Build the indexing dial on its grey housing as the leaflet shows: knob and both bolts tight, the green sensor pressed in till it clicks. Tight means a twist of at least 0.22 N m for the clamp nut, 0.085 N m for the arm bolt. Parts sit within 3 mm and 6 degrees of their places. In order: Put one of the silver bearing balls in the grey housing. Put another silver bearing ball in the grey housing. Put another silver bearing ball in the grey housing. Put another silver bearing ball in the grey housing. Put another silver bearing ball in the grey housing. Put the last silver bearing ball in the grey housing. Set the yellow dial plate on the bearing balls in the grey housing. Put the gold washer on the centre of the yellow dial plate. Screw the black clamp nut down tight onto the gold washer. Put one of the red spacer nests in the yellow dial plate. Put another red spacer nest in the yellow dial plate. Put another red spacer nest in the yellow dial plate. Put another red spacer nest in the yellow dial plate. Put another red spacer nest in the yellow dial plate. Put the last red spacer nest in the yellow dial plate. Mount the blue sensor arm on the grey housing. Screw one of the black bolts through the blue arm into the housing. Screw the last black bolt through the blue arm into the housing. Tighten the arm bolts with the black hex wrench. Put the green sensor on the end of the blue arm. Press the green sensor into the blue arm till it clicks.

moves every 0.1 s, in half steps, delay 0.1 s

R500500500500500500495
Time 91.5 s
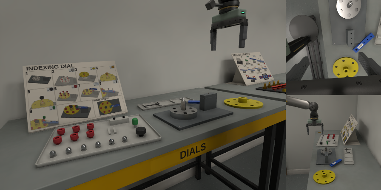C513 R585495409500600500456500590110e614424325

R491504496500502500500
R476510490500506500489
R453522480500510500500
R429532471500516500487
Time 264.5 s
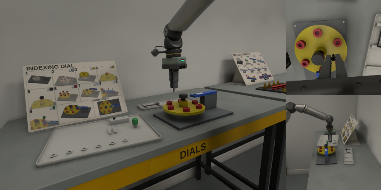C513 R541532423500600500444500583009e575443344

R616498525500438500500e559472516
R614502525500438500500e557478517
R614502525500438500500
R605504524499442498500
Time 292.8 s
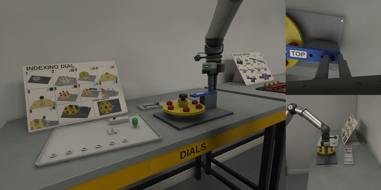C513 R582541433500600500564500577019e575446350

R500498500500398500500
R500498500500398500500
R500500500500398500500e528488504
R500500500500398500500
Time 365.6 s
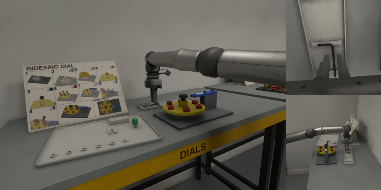C513 R515557459498600499534500406016e560505380

R500480500491500526500e493484492
R502492499487500535503
R502498501486500539500
R502496499486500539500
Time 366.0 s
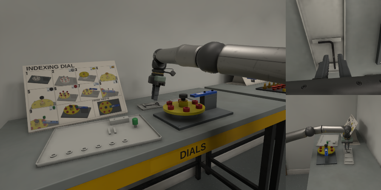C513 R515554459474596491534500406019e559501378

R502496499486500537500
R502494501486500537500
R503492503486500539500
R502494501488500539500
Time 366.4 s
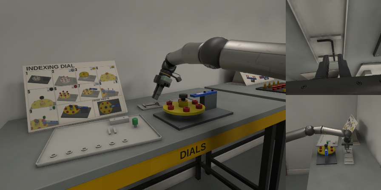C513 R515553459447583481534500406019e563498382

R502494501489500534500
R504492501488500531500e520512519
R504496501490500524500e517510514
R502498499494500516500
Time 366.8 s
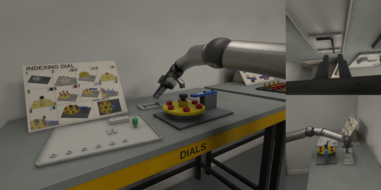C513 R516552459431568475534500406019e566499384

hold
R501500502499500502500
hold
hold
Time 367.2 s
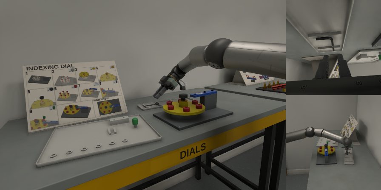C513 R516551459428564474534500406019e568499386

R500520500
R500538500
R500546500
R500542500
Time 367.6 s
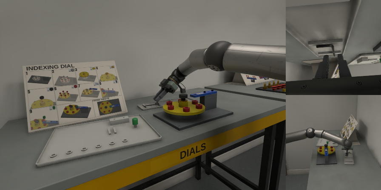C513 R516558459428564474534500406019e568502387

R500526500
R500510500
hold
R500500500500500500481
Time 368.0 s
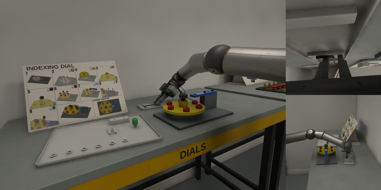C513 R516561459428564474534500406019e568504387

hold
hold
hold
hold
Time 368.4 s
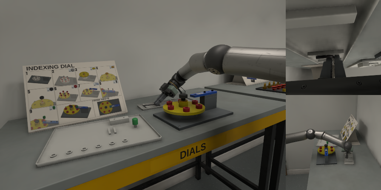C513 R516561459428564474534500406005e568504387

hold
R500490500
R502476499501500498500
R508466493502496493500e493480490
R519462486504492486500e486474481
R533456478509488474500e477460471
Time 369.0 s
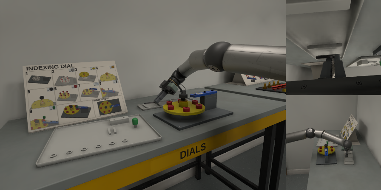C513 R517557459429566474535500406005e568501386

R543448469513484467500e467454460
R548446465517482464500
R552446464518480461500
R554444465520480461500e469446444
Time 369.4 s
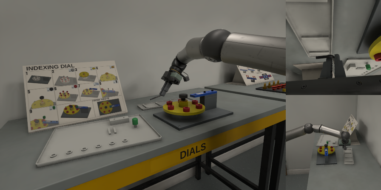C513 R527545452452584475547501412005e559489375

R554444465520480461500e472444441
R554448465522480462500e466456435
R553454468525480464500e461472430
R553460468525480464500
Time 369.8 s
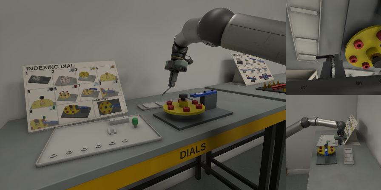C513 R538534446476596484558501418005e554480365

R554464470527480465500
R552468470528482467500
R552472470528482467500
R552478472530480466500e457512410
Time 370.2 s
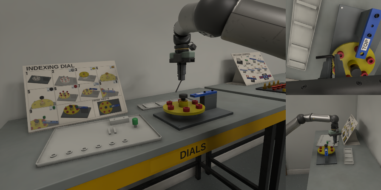C513 R551525438504600506570501429005e544476343

R550482473532480468500e457522410
R548482471533482470500e462526407
R548484473533482472500e469528407
R547484474534482473500e474530410
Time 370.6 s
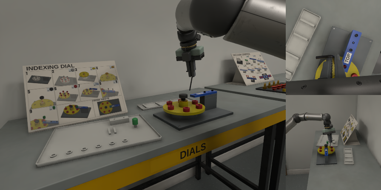C513 R562521432523592531580501440005e536481323

R543486475531482476500e480532416
R534490480526486482500
R525496486519490486500
R512506492510496491500
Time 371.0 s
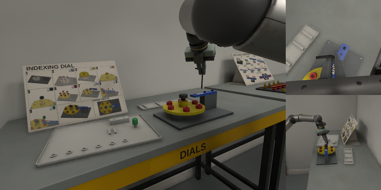C513 R570519428530581551586500449005e534485310

R503514497
R500512500
hold
hold
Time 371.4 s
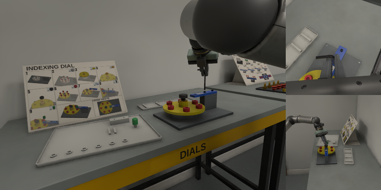C513 R571521427532577555587499451005e533488307

hold
R500502500502502499500
R501506502506504498500
R501506502505506496500
R500506500
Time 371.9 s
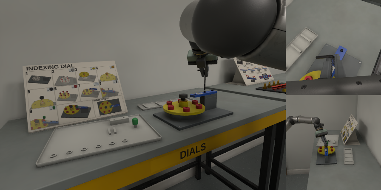C513 R571521427533576556586500449005e533489306

R500508500502502499500
R500510500
hold
hold
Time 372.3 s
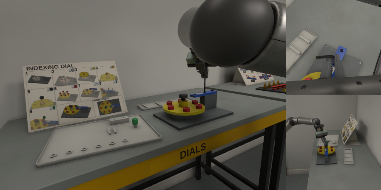C513 R571523427535574557585500447005e532492306

R500500500500512500500
R500500500500526500500
R500500500500536500500e490546536
R500500500500544500500
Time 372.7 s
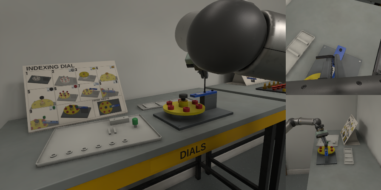C513 R571523427541574553580499439005e531495308

R500500500500546500500
R502500499500546500500
R502500499500548500500e503526560
R500500500500548500500
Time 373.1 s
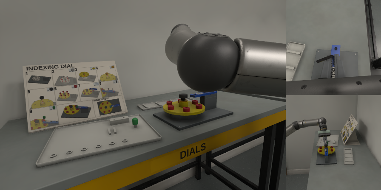C513 R571523427556574536555499416004e530504319

R502500499500548500500
R502500499500546500500
R502500499498540501500e514504554
R502500499498530501500
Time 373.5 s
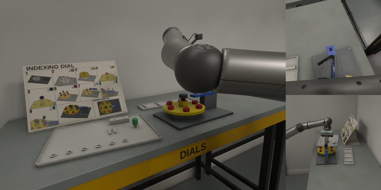C513 R571523427565574515522500402004e531507332

R502500499500518500500
hold
hold
R500500500498482501500
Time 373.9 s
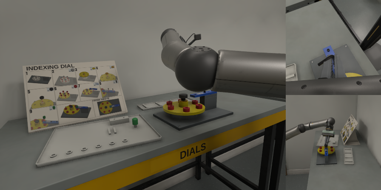C513 R571523427567574506508500400004e533507337

R500500500498466501500e488500458
R500492500500474500500
R501484502500490500500
R510482505500496500500
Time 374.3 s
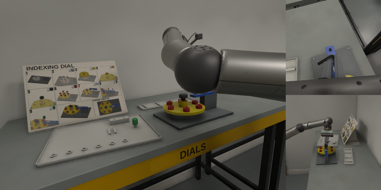C513 R572522427565574516525499403004e531506331

R522480510500492500500
R539484518500488500500
R548492523500486500500
R541500519500488500500e503496510
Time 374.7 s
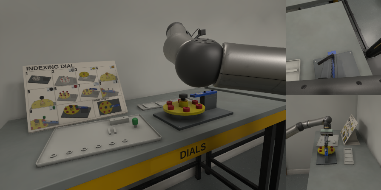C513 R578518430564574520531499405004e532502333

R526504511500490500500
R510510505
R502514501
hold
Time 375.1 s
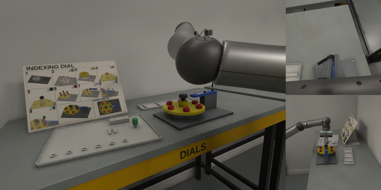C513 R583520432562575524537499407004e532503333

hold
hold
R500506500501500498500
R500510500501500496500
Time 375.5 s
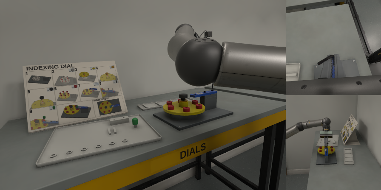C513 R583521432562574524537499407004e532503333

R498512501
R500510500
R500506500
hold
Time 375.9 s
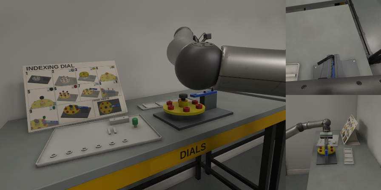C513 R583523432564573524537499407004e532505332

hold
R500500500500510500500
R500500500500520500500
R500500500500530500500
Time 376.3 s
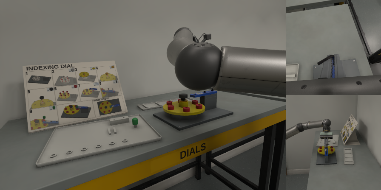C513 R583523432564573522534499406004e532506333

R500500500501538502500e516510547
R500500500500540500500
R500500500500540500500
R502500499500534500500
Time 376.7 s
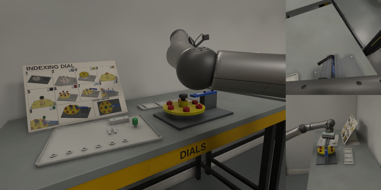C513 R583523432568573505508499400004e535507343

R502500499500526500500
R500500500500516500500
hold
hold
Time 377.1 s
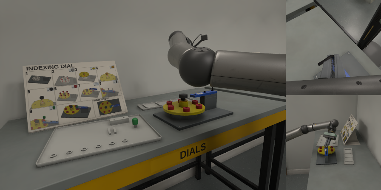C513 R583523432568573492489499401004e538507350

R500500500500482500500e488504481
R500498500498466501500
R499492498500474500500
R498488501
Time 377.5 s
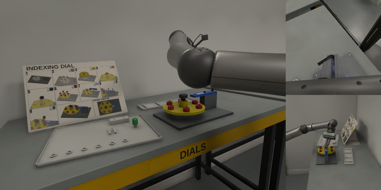C513 R583523432568573501502499400004e536507346

R489486505498498507500
R480492510498498515500
R465502516499496525500
R452514522499494534500e514462511
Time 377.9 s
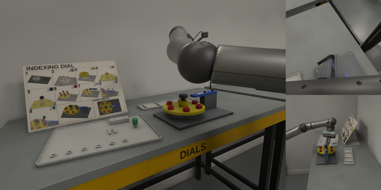C513 R580521433564577503507499400004e536503345

R445520526499492538500e517462514
R443520527497492540500e520458517
R441520528495492541500e521462523
R441522526495492541500
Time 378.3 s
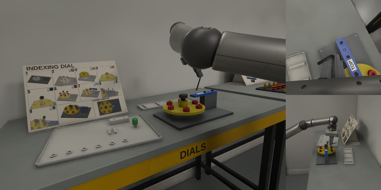C513 R567525439538593504513499401004e541492350

R439526526495492541500
R441526526495492541500
R441530526493492542500
R440532524493494542500e524488533
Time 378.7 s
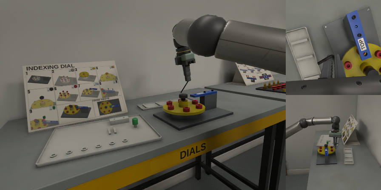C513 R556530444512599501518499402004e544487354

R441536526493494542500e523500535
R439538526491492542500
R441540526491492540500
R441544526491494540500
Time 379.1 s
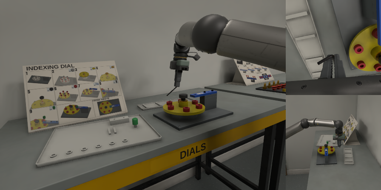C513 R541538450478597494525499403004e552486365

R440548524491494540500
R443550525491492540500
R443550525491492540500
R445548524489494541500
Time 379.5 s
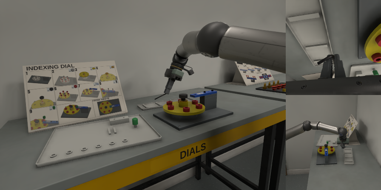C513 R529547454454588485530500405004e557490373

R450544521490494536500e537554550
R459542518490496530500
R472540510494498521500
R487534506497498511500
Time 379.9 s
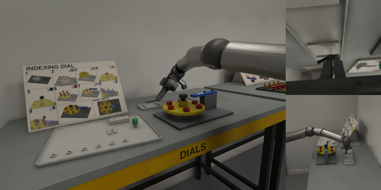C513 R518556459434572476534500406005e565501384

R496522501
hold
hold
hold
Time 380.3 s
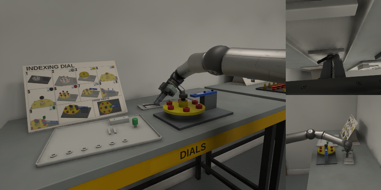C513 R516561459431568475535500406004e567505386

R500500500500500500510
hold
hold
hold
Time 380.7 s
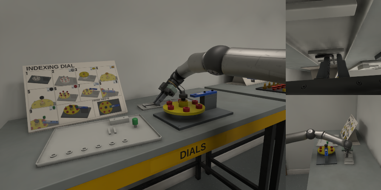C513 R516561459431568475535500406014e567504386

hold
hold
R500488500
R499474498499498498503
R494464481502490493500
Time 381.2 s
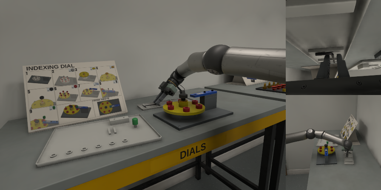C513 R516559459431568474535500406017e567504386

R486464460505480488504
R476466432510466483500
R472476412514452475505e446480445
R468480403519446474500
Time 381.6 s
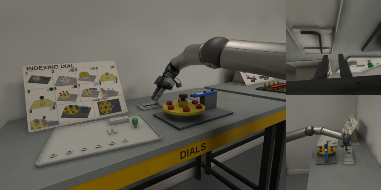C513 R513552448445576466553501415027e563498381

R465484402521446473504e438470424
R466486404524446476500e440466415
R466490406525444478503e440476403
R466496406528444481500e438484393
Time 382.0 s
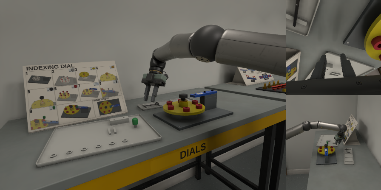C513 R506548427474590465582501443034e549492364

R465498408529444485500e444486381
R463500409532446489500e449488375
R462502413533446490504e458494371
R464504419529450494500
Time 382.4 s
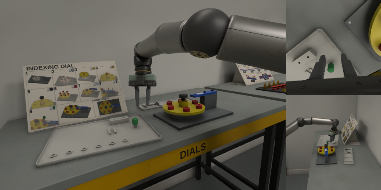C513 R498548407495598481598501482038e537489339

R467506430526456497500
R474504447520466498500
R481504464515478500500
R491502484506490500500
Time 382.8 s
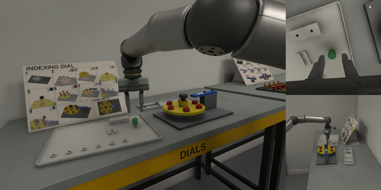C513 R492549393500600498599500512037e533488315

hold
hold
hold
R500512500
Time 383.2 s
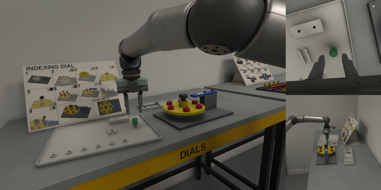C513 R491549392500600500599500515037e533487312

R501524502
R501532502e493522498
R502538499
R500534500
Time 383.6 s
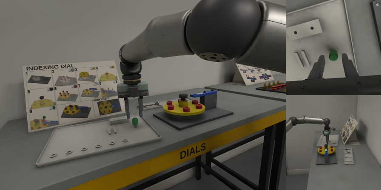C513 R491556392500600500599500514037e532491312

R500526500
R500514500
hold
hold
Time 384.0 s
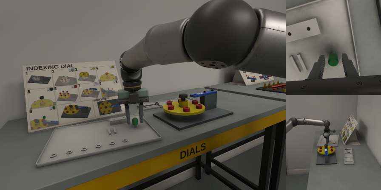C513 R491559392500600500599500514037e532493312

R500500500500500500463
hold
hold
hold
